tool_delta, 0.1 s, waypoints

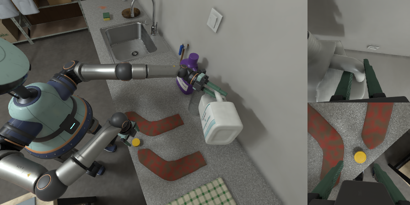R -89 770 252, 16 99 3, -46 10 -88, 76. L 326 561 378, 74 -2 -67, 13 -98 17, 24. Camera 881, 2 85 52, 100 -2 0

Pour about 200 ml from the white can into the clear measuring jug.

R499500500500500500500 L499503499499502498476
